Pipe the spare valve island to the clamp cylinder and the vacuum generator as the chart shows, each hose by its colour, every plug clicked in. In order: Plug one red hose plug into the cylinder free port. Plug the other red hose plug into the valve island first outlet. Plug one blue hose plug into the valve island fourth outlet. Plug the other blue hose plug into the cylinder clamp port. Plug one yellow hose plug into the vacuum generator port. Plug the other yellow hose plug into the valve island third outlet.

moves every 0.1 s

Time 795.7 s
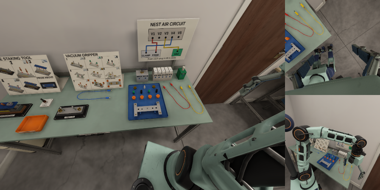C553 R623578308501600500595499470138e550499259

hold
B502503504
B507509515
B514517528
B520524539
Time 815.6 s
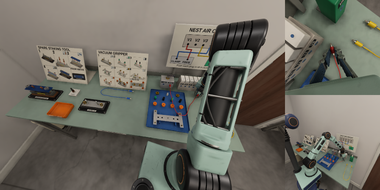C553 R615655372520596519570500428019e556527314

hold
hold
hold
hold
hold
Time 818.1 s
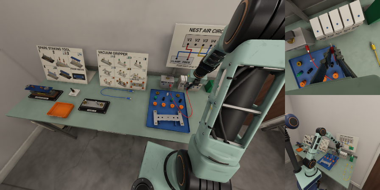C553 R585637375505596527598500481012e549512297

R483525509500494500500
R491519509
R496512506
hold
R500500501
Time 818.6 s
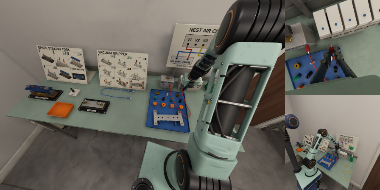C553 R582645378504596527599500485012e550516303

hold
hold
hold
R500500503500499500500
R500499506
R501500508
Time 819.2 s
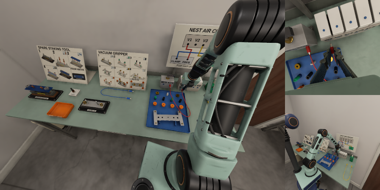C553 R582644380504596527599500486012e550517303

R501500509
R501500508
R501499508
R502500508
R502500510
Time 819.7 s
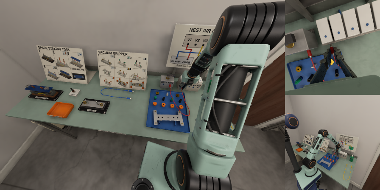C553 R582645383504597526599500486012e550519306

R502499512
R502499513
R502499515
R503499517
R503499516
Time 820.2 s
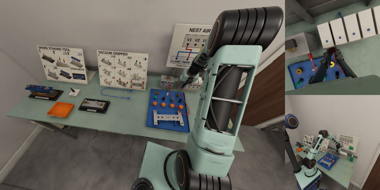C553 R583645387503597525599500486013e550521309

R502499511
R501499505
R500499499
R500499498
hold
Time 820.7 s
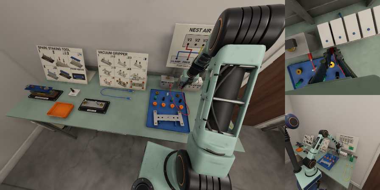C553 R582645386504596527599500486012e550520307

hold
R500500500
hold
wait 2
R500500499500500500510
R500500499500500500508
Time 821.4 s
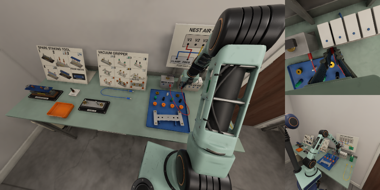C553 R582645386504596527599500486012e550520307

hold
hold
R500497499
R499489496
R496481492500501500500
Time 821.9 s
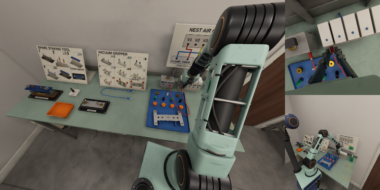C553 R582643385504596527599500486021e550518305

R489477488500504500500
R479478486500507500500
R468485487499512500500
R460491488499517500503
R456493487499518500500
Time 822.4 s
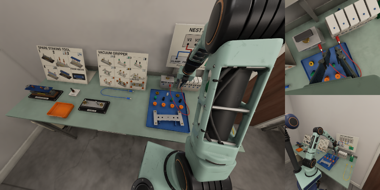C553 R569633378509596526595500468022e537511296

R456492487499518499500
R457493487499518499500
R456493488500518500500
R457493488500518500500
R458494488499518500500
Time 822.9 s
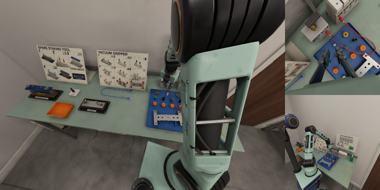C553 R544629372517596522578500438024e519509287

R459497491499518500503e468506491
R461498492499518500500
R461499493500518500500
R462501494500518500500
R461503495499518500500
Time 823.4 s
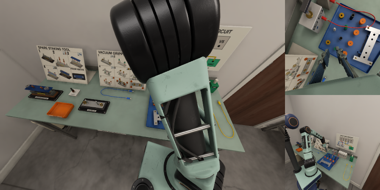C553 R522627367523596515553500415027e503513283

R458505496499518500500
R453507497500518500500
R451509499500518500500
R452512501500518500500
R454514502500517500503
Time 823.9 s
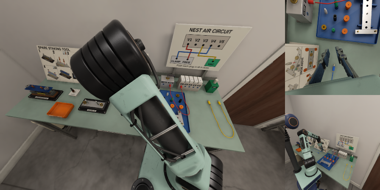C553 R497632366527596506520500402027e487524284

R455515503500517500500
R457516504500518500500
R459517506500517501500
R464516506500515501500
R475512504500511501500
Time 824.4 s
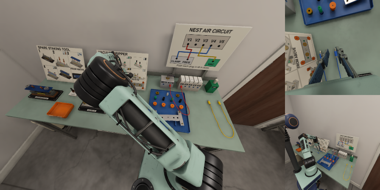C553 R473640368528596496488500401030e475541292

R486507502500506501500
R494502501
R498500501501501500500
hold
R500500500
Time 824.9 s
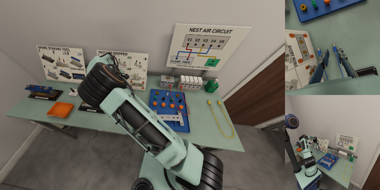C553 R469642369528596495482500402030e474545293

hold
hold
R499505499
R498511497500500501496
R497519496e494509500
R497525496500500500497
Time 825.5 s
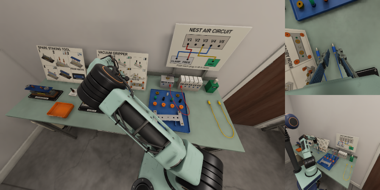C553 R469646368527596495482500402026e473546293

R498523498
R499517499
R500510501
R500506500
R500503500
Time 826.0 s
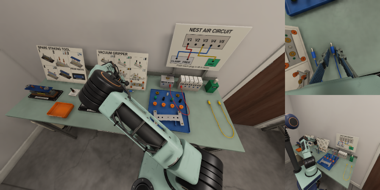C553 R468655367527596495482500402025e471551294

hold
R500502500499500500494
hold
hold
hold
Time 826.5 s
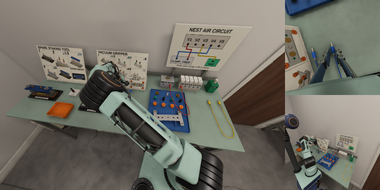C553 R468655368527596495482500402019e471551294

R500501498500500500481
hold
R500501499
hold
R500500500
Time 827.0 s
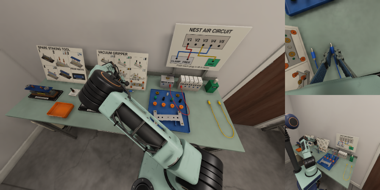C553 R468655367527596495482500402013e471551294

R501493500
R501485501500498500500
R503475503500492501500
R505469505500486501500
R506465506500484502500
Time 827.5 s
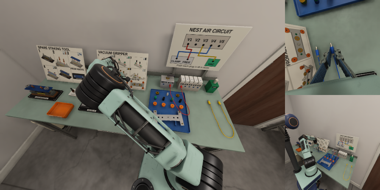C553 R469645369526596499494500400013e474544292

R506463506500483502500
R507462507500482501500
R507462507499482501500
R506462507499482501500
R506462507499482501500e515480493
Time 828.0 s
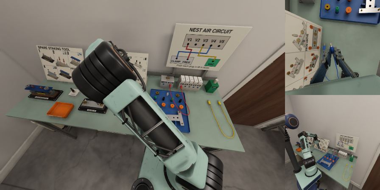C553 R473625372523597506527500404013e482530288

R506462506499482502500e515481493
R506463507499482502500
R507463507500483501500
R506463506499483501500
R506462506499482502500
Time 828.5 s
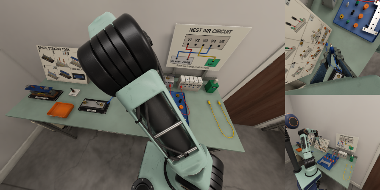C553 R476604376517598512558500419013e492520285

R507463506499482502500
R507463506499482501500
R506464505499483501500
R506464505498483501500
R506464504498482501500
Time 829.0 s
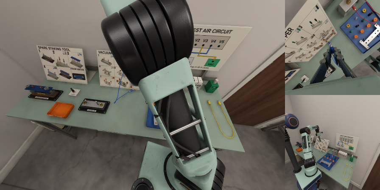C553 R480583379510598514582500443013e501515285

R505465504498482501500
R506464504499483501500
R507462504500483500500
R507459504502484500500
R508454504505487499500
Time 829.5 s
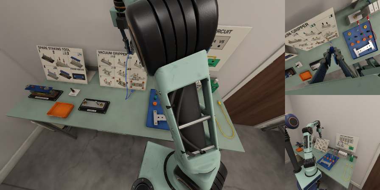C553 R483562381505599516596500473013e508513288

R509449504509489498500
R509447502510489498500
R509448502510489498500
R510447503511489499500
R510448501510489500500
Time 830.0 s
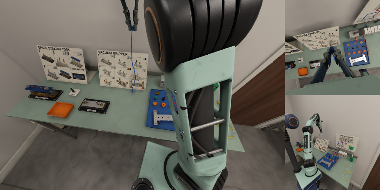C553 R489533382502594535600500494013e513509285

R511448500511488500500
R512449500511488500500
R517450499512487501500
R522453499512487502500
R527456498512487503500
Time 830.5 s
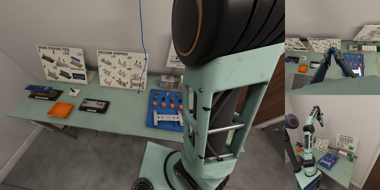C553 R497505381491584553598500518013e522506282

R531461498512488503500
R538466497510494503500
R543470497508500502500
R546476498507503501500
R549482497506503501500
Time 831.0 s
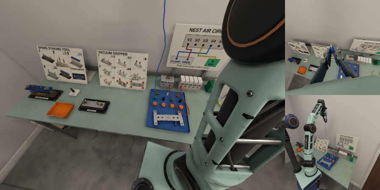C553 R519488380482574565596499526013e533502275

R552487496506503502500
R553491496506503502500
R553495496505504501500
R553496496505504500500
R553497495506503501500
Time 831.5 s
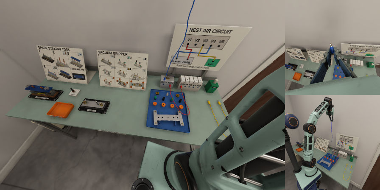C553 R548483377484566574598500521013e541499266

R554498494506504501500
R554499492506504501500
R553500491506504501500
R552501488503504500500
R551503485500504499500
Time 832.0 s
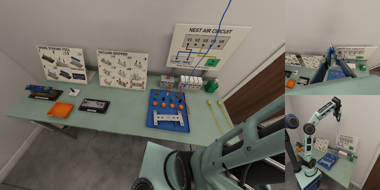C553 R577483372488558581599500515013e545498262

R548510482498505499500
R543518478498505500500
R534528478498505500500
R528539482497505499500
R521548487492505499500
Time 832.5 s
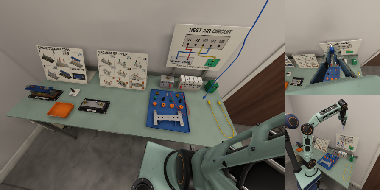C553 R598493362494560580600500507013e546498256

R517550490488506499500
R514551492487506499500
R512552493487505500500
R512553494488504500500
R511553495489504500500
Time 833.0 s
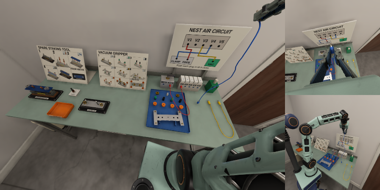C553 R608524357502576565600500497013e546498254

R509553495489505500500
R508553495489505500500
R508553496490504501500
R509552496491504501500
R509551495491504501500e500503520
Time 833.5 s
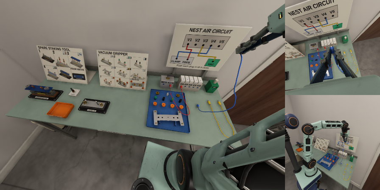C553 R613554355505587549599500489013e546498258

R507548495491503501500e499504523
R505535498493502500500e501503518
R505522497495502500500
R502511498
hold
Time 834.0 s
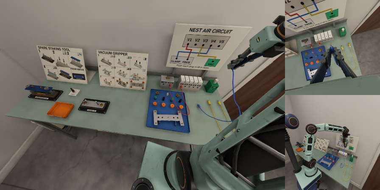C553 R615571353506592539599500485013e546499267

hold
hold
hold
hold
R500499501
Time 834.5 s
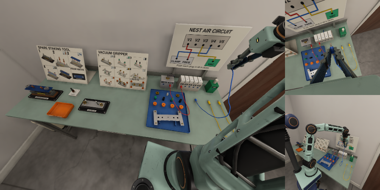C553 R615571353506592539599500485013e546499267

hold
hold
hold
hold
hold
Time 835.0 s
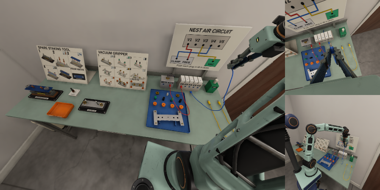C553 R615570353506592539599500485013e546499267

hold
hold
hold
hold
hold
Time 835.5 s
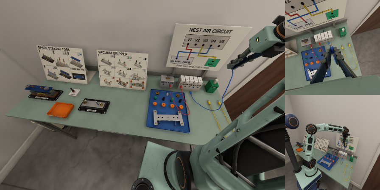C553 R615570353506592539599500485013e546499267

hold
R499497494
R498493486
R497487474
R496483464
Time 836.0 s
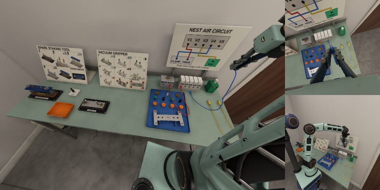C553 R615567347506592539599499485013e546498260

R495480458
R495479456
R495478456
R495479456
R495480458
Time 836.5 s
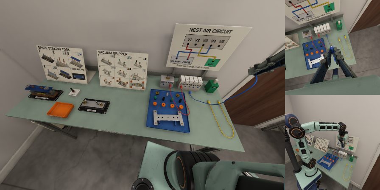C553 R612556323507592539599499485013e544498234

R495482462
R496486471
R498491482
R500496492
hold
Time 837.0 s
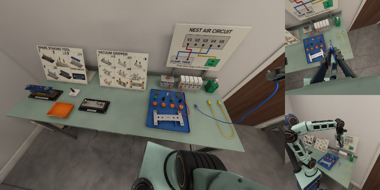C553 R610549310506592539599500485013e542501224

hold
hold
hold
hold
hold
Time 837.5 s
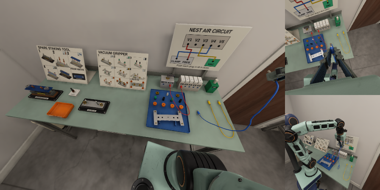C553 R610549310506592539599500485013e542501224

R501507502
R502516505
R504528509499500500500
R505539513
R505544517499501500500
